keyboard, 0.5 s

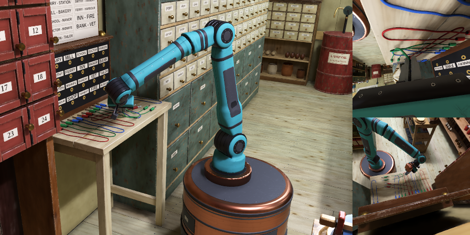R -225 604 1629, -1 64 76, -100 0 -2, 3. Camera 678, 1 36 93, 100 -4 0

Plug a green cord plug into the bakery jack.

> a8 r108 s10 q4 x3
